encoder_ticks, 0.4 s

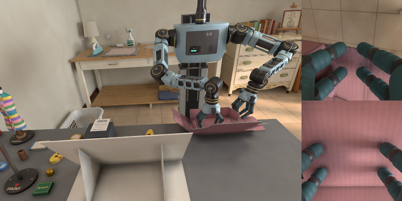R joints 53 12 -65 75 51 -94 -37, 494 -33 777, 0 0 -100, -1 100 0, 69, tips 18 -43 131, 19 42 131, -19 43 131, -19 -43 131. L joints 56 58 -80 113 73 -60 -37, 422 149 784, 10 -34 -93, 3 94 -34, 12, tips 19 14 131, 19 -14 131, -19 -14 131, -19 14 131. Torso joints 657. Base. Camera 1236 -294 1332, -88 -3 -47, 0 100 -6
2655,2180,1313,2899,2631,975,1626,69,18,-43,131,19,42,131,-19,43,131,-19,-43,131,2689,2710,1134,3339,2883,1366,1625,12,19,14,131,19,-14,131,-19,-14,131,-19,14,131,657,0,0,2048

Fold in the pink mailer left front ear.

2648,2180,1308,2891,2626,989,1622,73,18,-43,131,19,47,131,-19,43,131,-19,-43,131,2746,2528,1125,3190,2902,1312,1658,11,19,14,131,19,-14,131,-19,-14,131,-19,14,131,657,0,0,2048
